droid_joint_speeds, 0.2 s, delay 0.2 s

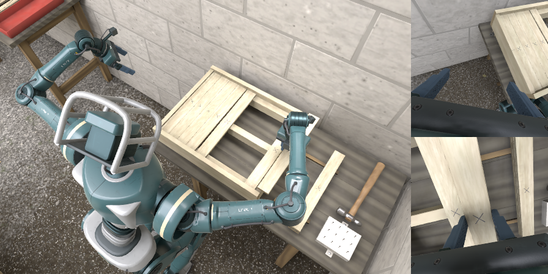R joints 104 55 -100 85 -86 92 29, 516 -354 179, 3 -5 -100, 0 -100 5, 46. L joints 83 92 -56 113 -76 79 -6, 420 390 303, 51 -28 -81, -49 -87 -1, 110. Torso joints 259. Base. Camera -117 -489 1287, 38 34 -86, 60 -79 -5

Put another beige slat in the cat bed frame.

[-0.04, -0.43, 0.03, 0.15, -0.09, 0.01, 0.57, 0.67, 0.00, 0.00, 0.00, 0.00, 0.00, 0.00, 0.00, 0.00, 0.000, 0.000, 0.000, 0.00]
